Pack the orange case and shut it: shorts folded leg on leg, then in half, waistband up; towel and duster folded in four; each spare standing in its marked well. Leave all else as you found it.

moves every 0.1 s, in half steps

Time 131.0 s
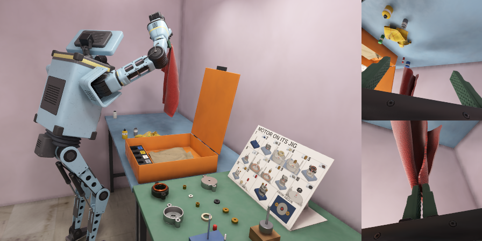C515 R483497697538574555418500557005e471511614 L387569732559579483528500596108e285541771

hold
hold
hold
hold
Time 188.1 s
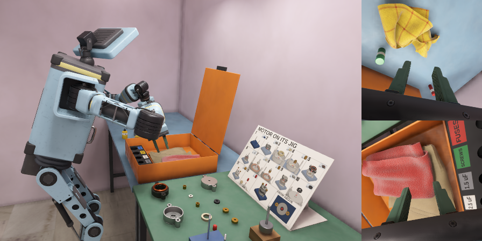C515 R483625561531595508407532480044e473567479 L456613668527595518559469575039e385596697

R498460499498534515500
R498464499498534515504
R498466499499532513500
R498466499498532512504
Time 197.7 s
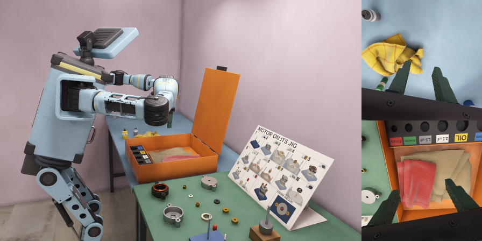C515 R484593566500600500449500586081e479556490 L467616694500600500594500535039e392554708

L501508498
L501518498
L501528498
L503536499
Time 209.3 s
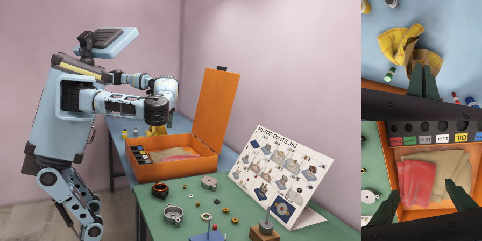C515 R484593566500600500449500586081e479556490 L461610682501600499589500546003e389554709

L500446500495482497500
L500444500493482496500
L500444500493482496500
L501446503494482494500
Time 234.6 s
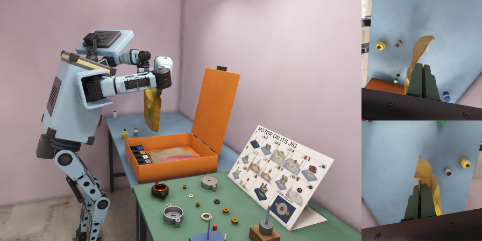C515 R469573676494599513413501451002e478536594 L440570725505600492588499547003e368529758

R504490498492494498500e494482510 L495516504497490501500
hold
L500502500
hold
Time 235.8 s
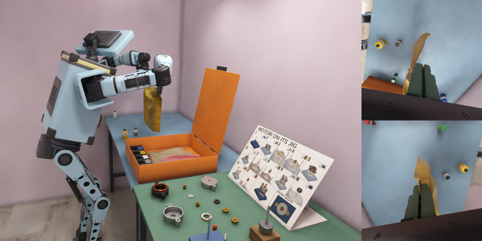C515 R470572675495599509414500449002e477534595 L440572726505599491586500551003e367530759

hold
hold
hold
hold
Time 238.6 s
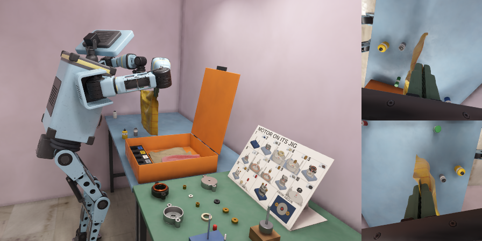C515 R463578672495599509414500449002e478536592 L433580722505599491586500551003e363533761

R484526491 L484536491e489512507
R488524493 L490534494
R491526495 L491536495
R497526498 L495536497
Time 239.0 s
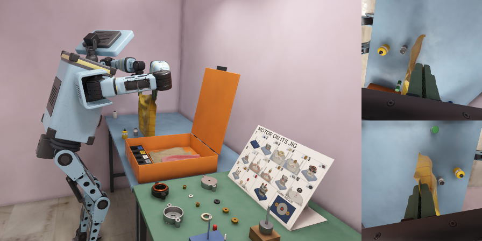C515 R461583670495599509414500449002e479539591 L431588721505599491586500551003e361536762

R502526501 L500534500
R507528504 L507534504
R512528507 L514536508
R517528510 L519536511
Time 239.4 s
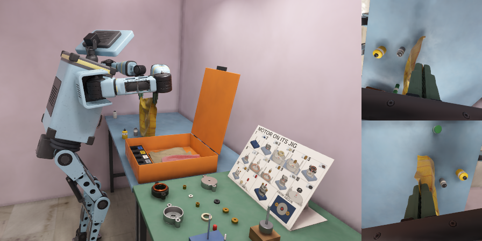C515 R463589671495599509414500449002e479542591 L433596722505599491586500551003e362540763

R523528513 L523534513
R524528514 L522532515
R523526513 L523532513
R523528513502500497500 L523532513500500496500
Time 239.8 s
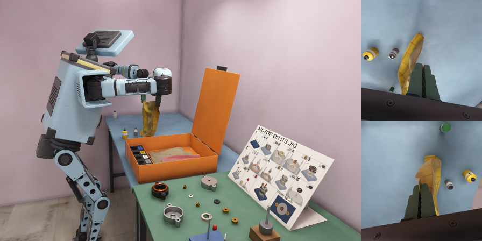C515 R468595674495599509414500449002e479546593 L438603725505599491586500551003e365544762

R523528513503500495500 L524530514503500495500
R524526514503500495500e499506506 L523528516503498495500e511506497
R524528514502500497500 L524528514502498497500
R526528515502500497500 L526528515503500495500
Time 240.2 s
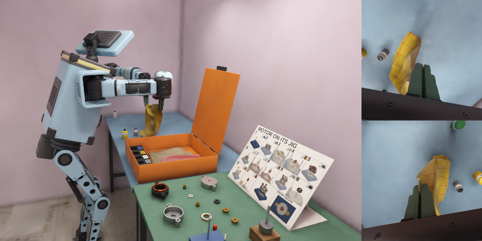C515 R473601677498599511414504449002e479548594 L443609728508599493586496552003e367546761

R528528516503500495500 L528528516503500495500
R528528516503500495500 L528526516503500495500
R528528516503500495500 L528526516503500495500
R528526516503502495500 L528526516
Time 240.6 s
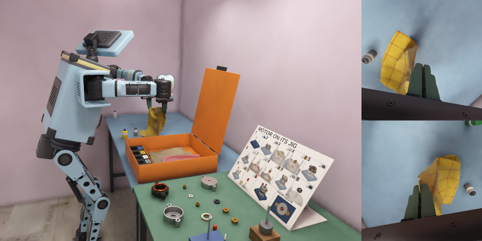C515 R479607681501599513414508449002e479551597 L449615731512599495585492551003e370549760

R528526516503502495500 L527526518502498497500
R528526516503500495500 L528526516503498495500
R527526518503500495500 L528524516504500493500
R528526516503500495500 L528524516504500493500
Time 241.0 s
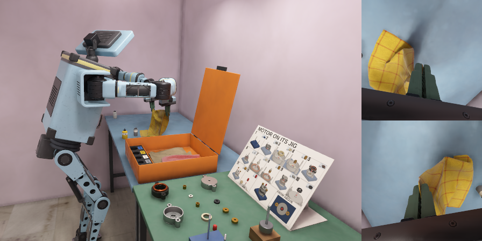C515 R484612684504599514414511450002e478555599 L454620734515599497585489552003e374553758

R528526516504500493500 L528522516504498493500
R528524516504500493500e496506511 L530522517504498493500e515506490
R528524516504502493500 L530522517504500493500
R530524517504502493500 L529522519503500495500
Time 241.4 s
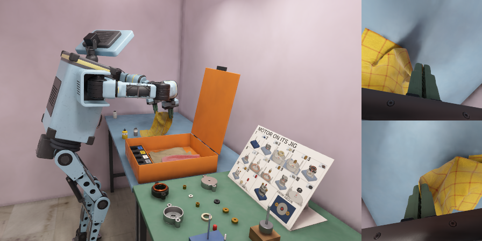C515 R491618688509598517414517451002e477557602 L461625739520598500584483552003e377555756

R530526517504500493500 L528524516503500495500
R530522517504500493500 L530520517504498493500
R530522517504500493500 L530520517504498493500
R530524517504500493500 L530520517504500493500
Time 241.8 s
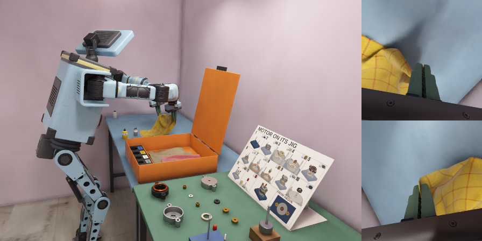C515 R497624692514597520415522451002e475560605 L467630742524597502583478552003e380558754

R530522517504500493500 L530520517504500493500
R528520516503502495500 L528518516504498493500
R523518513503502495500 L524514514503498495500
R516512512 L517510510503500495500
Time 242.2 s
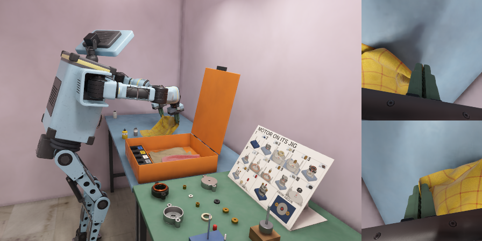C515 R503628695518596522416526453002e474563609 L473634746528596505581474552003e383561751

R512508507502500497500 L512508507
hold
hold
L500500500
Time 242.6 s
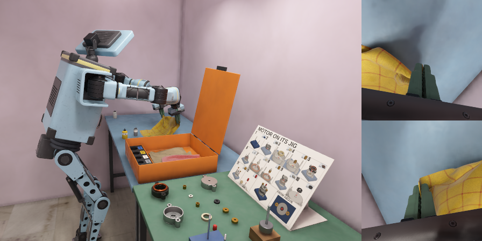C515 R504629696519596522416527453002e473564610 L474635746529596505581473552003e384562750

hold
hold
hold
R502500501 L500496500
L502492501
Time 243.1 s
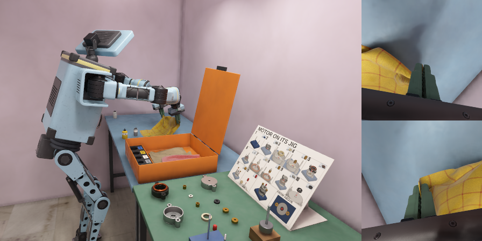C515 R504629696519596522416527453002e473564610 L474634746529596505581473552003e384562750

R502498501 L503486502
R502498501 L502484504
R504496500 L502480504
R504498500 L504478505
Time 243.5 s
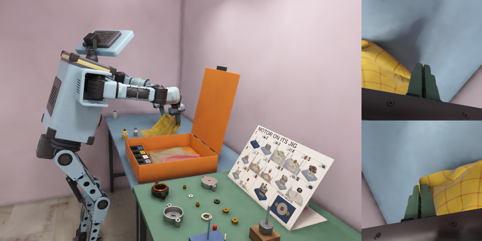C515 R505628696519596522416527453002e473564611 L475630747529596505581473552003e384561750

R503498502 L505476503e503482499
R503498502 L505476503
R504498500 L504474505
R504498500 L504476505
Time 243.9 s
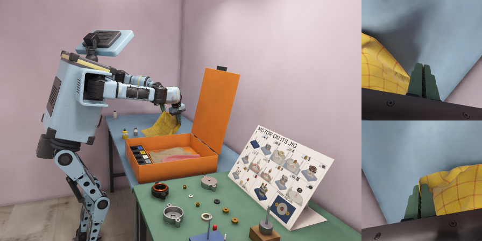C515 R506628696519596522416527453002e473563611 L476625748529596505581473552003e385558750

R503498502 L504478505
R503498502 L503482502
R502498501 L503486502
R502498501 L502490501
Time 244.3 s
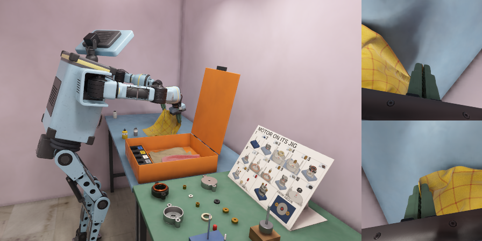C515 R506627697519596522416527453002e472563612 L476621749529596505581473552003e385556750

hold
hold
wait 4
R498500499 L497504501501500498500
R495500497501500498500 L493508500503500499500
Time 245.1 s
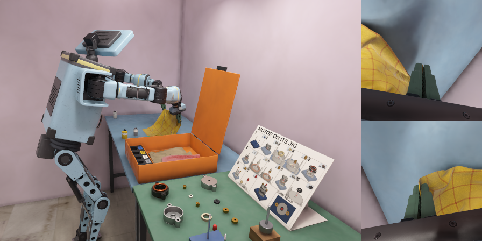C515 R506627697519596523416528453002e472563612 L476622749529595506581472552003e385556750

R491500495500502496500 L488512500504500498500
R488500493500502493500 L485514498504500498500
R484502491498500492500e507488488 L479520500505498496500
R482502492498500492500 L480522498505498496500
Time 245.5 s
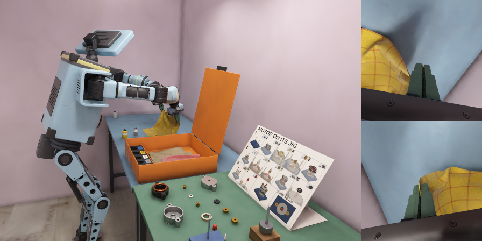C515 R503627695524595522417532453002e474562609 L472625748532594509580468551003e382556753

R482502492498500492500 L478522499505500496500
R481504489498500492500 L479520497505500496500
R483502490498500492500 L479520497505500496500
R482502492498500492500 L481520494505500496500e485500510
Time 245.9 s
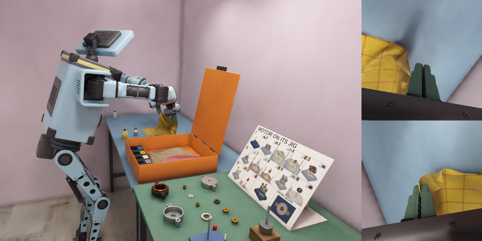C515 R499628693530593520419536453002e475561607 L468630748535593513579464550003e377558756

R480504491498500492500 L480520495505500496500
R480508491500500493500 L480518495505500496500
R480510491501500494500 L481518494505498496500
R478514490501500494500 L481520494505498496500
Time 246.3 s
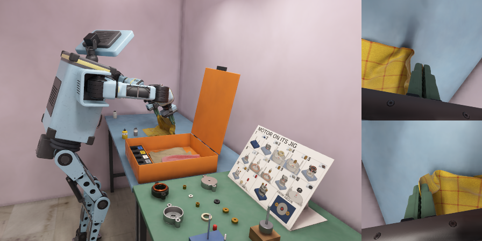C515 R495630691535592520421540453002e476561605 L464634746537591516577460549003e374559758

R479518488501500494500 L482520495505500496500
R479520488501500494500 L481518494505500496500
R480520491501500494500 L481518494505500496500
R478522490501500494500 L481516494505500496500
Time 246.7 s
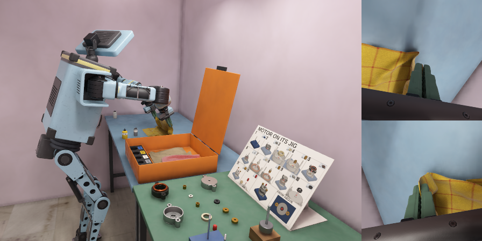C515 R490634689539590521423544453002e476563603 L460638745540589519576455548003e371561759

R479524488503500495500 L481516494503500495500
R479522488503500495500 L481518494503500495500
R478520490501500494500e499506497 L482518492505500496500
R478522490501500494500e500506500 L482516492505500496500
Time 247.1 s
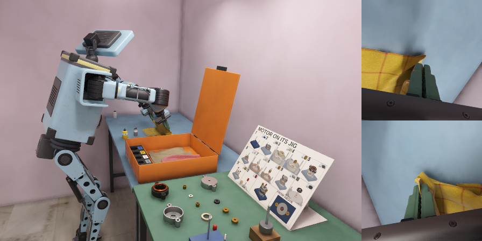C515 R485639686543587523425548454002e476565602 L456641743544587522574451546003e368563760

R478520490503500495500 L481516494505500496500
R477520487503500495500 L479518493503500495500e489506503
R479516488503498495500 L482514492503500495500e490504501
R479518488500498496500 L482514492502500497500
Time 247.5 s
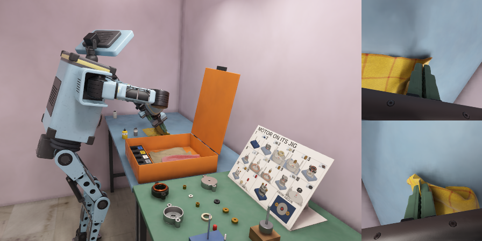C515 R481643684546585525427552455002e476567601 L451644741546585524572448545003e365565761

R480522486500500496500 L480518491502500497500
R479518488503500495500 L481516489502498497500
R479516488503500495500 L479516488502498497500
R479518488503500495500 L480514486503500495500
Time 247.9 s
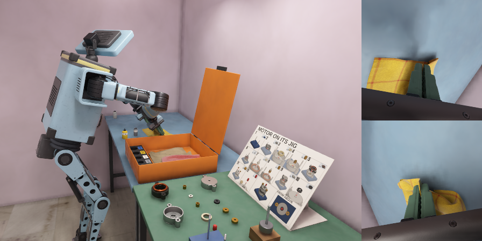C515 R476647681549583526429555456002e475571600 L447648739549583526570445545003e362568761

R479518488 L479516488
R479516488502500497500 L483514490502500497500
R482516487502500497500 L484514488503500495500
R484514488502500497500 L485510489
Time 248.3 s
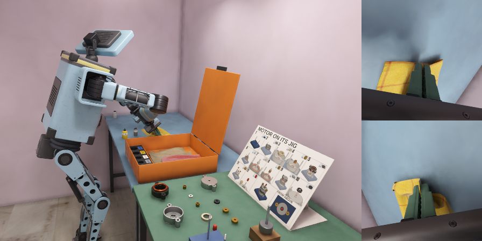C515 R472650678551582527431558457002e474574599 L443651736551581527569442544003e360571762

R488510493502500497500 L489508491501500498500
R491508495 L491506495501500498500
hold
hold
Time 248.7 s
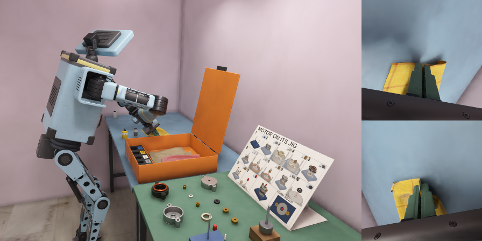C515 R470652677552581528431559457002e474576599 L442652735552581528568441543003e359573762

hold
R500498500500500500510 L500498500500500500506
R498498499500500500511 L500498500500500500512
R498496499 L498496499
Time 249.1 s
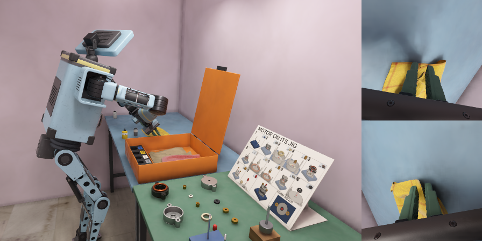C515 R470651677552581528431559457013e474576599 L442651735552581528568441543015e359572762

R498496499500500500507 L498496499500500500507
R500496500
R500498500 L500498500
R500498500
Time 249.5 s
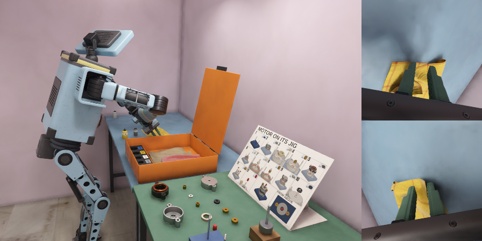C515 R470651677552581528431559457020e474575599 L441651735552581528568441543022e358572762

hold
hold
hold
R493494496 L493492496
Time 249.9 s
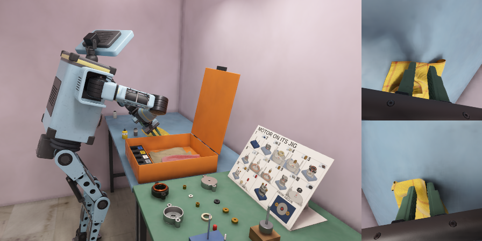C515 R470650677552581528431559457020e474575599 L441651735552581528568441543022e358572762

R485484494500500500503 L484482491500500500503
R475474491 L476472486500500500503
R471466486500500500503e507482500 L469466485e485482510
R472460484502504501500e507480500 L471462486499498502500e488478509
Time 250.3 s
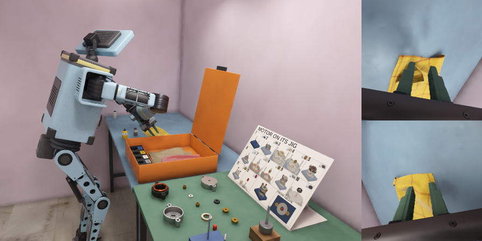C515 R465644674552581528431559457026e475573598 L436644732552581528568441543025e355569763

R475458483500508504503e505482499 L474462490498494503504e491480508
R479458481500516509500e504486498 L481462494494488506500
R482462478500524512503e504488498 L485464498492484509506
R485460478499528513500 L487464499491482511500
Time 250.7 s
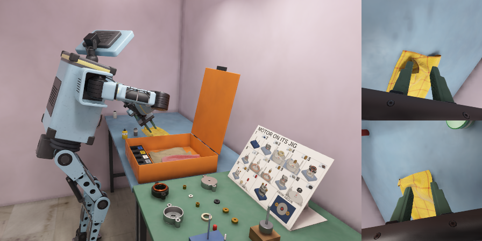C515 R460635670549584521422554468032e476570598 L432636731545584529567447552032e354565765

R487460474499528513503 L488466500490480510503
R489462471499528513500 L487468502490480510500
R490464469499528513503 L487466502491482511503
R493462468499528513500 L489468503492482509500
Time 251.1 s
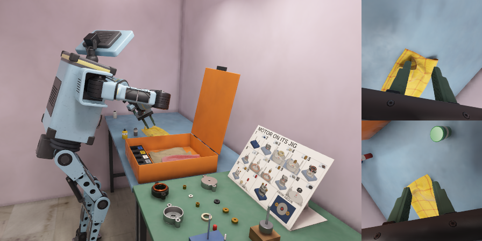C515 R458627664544589511412545485038e477568595 L429629731535590528562456565038e355561765

R495462465499528513503 L488470505491482508503
R496464463499526513500 L487472506490482510500
R498464462499526513503 L488470509491480511503
R499466461499526513500e506482469 L490472510491480511500
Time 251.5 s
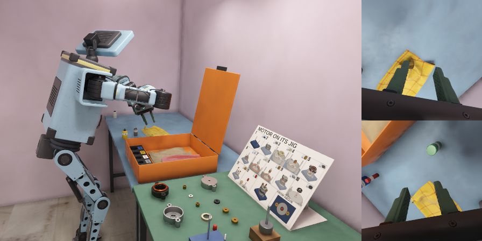C515 R457619656536593503407536503044e479566590 L426622733524594526555465576044e354557766

R503468458499528513503e508472466 L489476512490482510503
R506468457499528513500e508470461 L489478515491482508500
R506468457498526515500e508470458 L489482515492482509500
R508470458499524513500e504474456 L489482515492484509500
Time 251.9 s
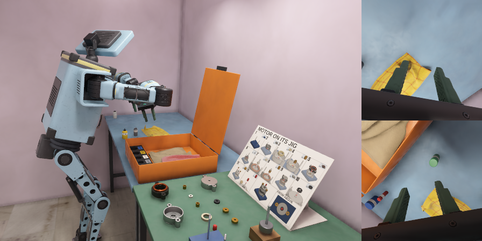C515 R458612646526597496406526522047e480559581 L424618736514596522546474585047e353555766

R507476463499522511503 L490486513493486508504
R507482472500516507500 L493490512494488506500
R505490480500510504500 L495494509495492504500
R503494490498506503500
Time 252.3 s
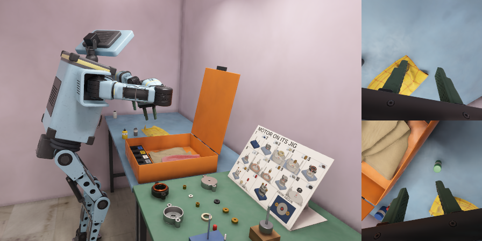C515 R460609640520598493408521532050e481557574 L422616738509598519540479589051e352553766

R501498498499502502500
L500500500
hold
R499500502
R500500512502504501500
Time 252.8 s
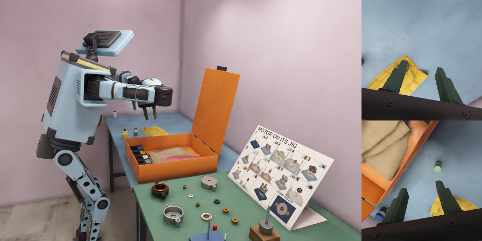C515 R460608641520598493408521532050e481557574 L422616738509598519540479589051e352553766

R502502529503506502500 L498500499498500499500
R503504548503510502500 L498500499497500498500
R504506562506512501500 L496500500495502497500
R504508574508516502500 L495500501495502497500
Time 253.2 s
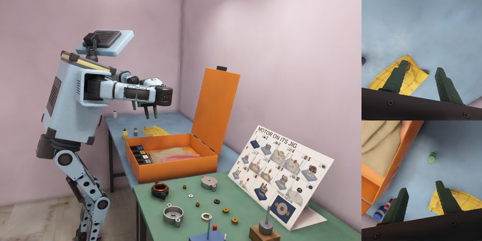C515 R460609650518598495410519539050e480558582 L422616738510598517541481589051e350554767

R503512580508518502500 L493500500495502497500
R503518580510518503500 L492498502493502496500
R504522578510518503500e489512556 L491498504493502496500
R504526574510518503500e488512553 L489496503493502496500
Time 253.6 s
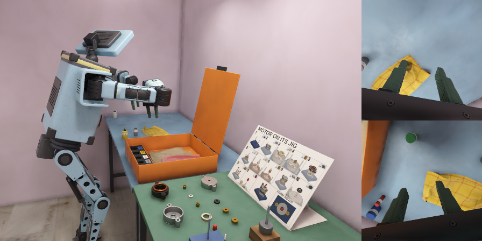C515 R461613667515599498416513552050e478561595 L420615738513598512541484590051e346554768

R503526571510518503500 L489496503493502496500
R504530566510518503500 L487496506496502495500
R504532566511518501500 L486496508496502495500
R504536562510518503500 L487496506493502496500
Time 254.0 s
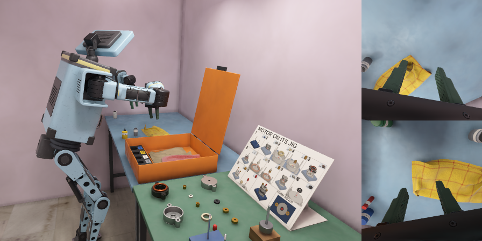C515 R461619682512599503423508564050e475566606 L418614739516598508542486589051e340554768

R505536560510518503500 L487496506493502496500
R505536556510518503500 L484496507493502496500
R503538552509518500500 L484496507493502496511
R502542549507518500500 L484494507489504491500
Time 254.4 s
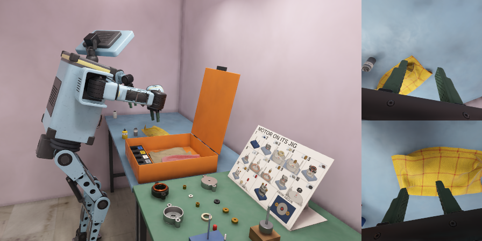C515 R462627694511599508433502574050e470571614 L414613741520598503543489589051e333554769

R504546546505518499500 L484494507484508488525
R504554541504518498500e469520538 L482494511483510486500
R506562538502516497500e467522538 L482492511481508485510
R504560532502514497500e467524534 L482490511483508486500
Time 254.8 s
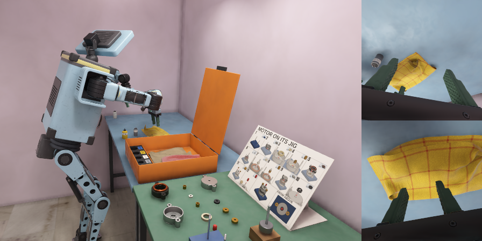C515 R463638704513599508443500582050e463576623 L411612743529595489548495588085e321554768

R502556524502514497503e471526527 L482492511485508487505
R503542518504510498500e477518519 L488492509487506490500
R503530511503506499500 L493496505492504493500
R501514505 L496498502
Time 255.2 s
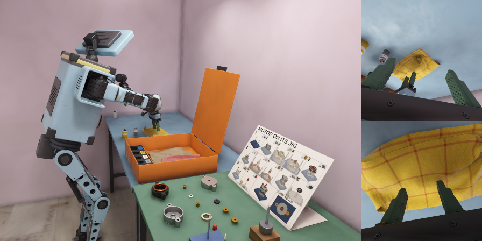C515 R464648708515598509450500587053e458580627 L408610745536591479552499586090e313554766

L497500501498500499500
hold
L500500500
R500502500
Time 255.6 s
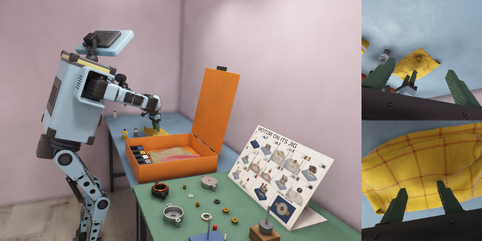C515 R464649708515598509450500587053e457580627 L408610745536591479552500586090e312554766

R500510500
R498518499
R497522498
R497522498
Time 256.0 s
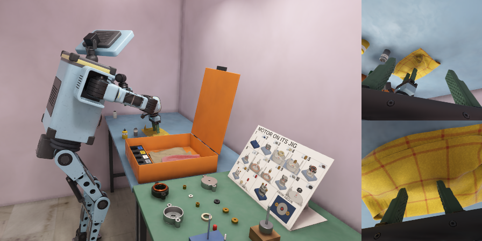C515 R463652708515598509450500587053e456582628 L408610745536591479552500586090e312554766

R498522499
R498520499
R498516499
R498514499
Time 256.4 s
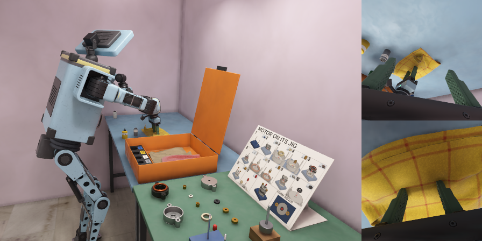C515 R463655708515598510450499587053e455583628 L408610744536591479552500586090e312554766

R498512499
R498510499
R498508499
R498506499
hold
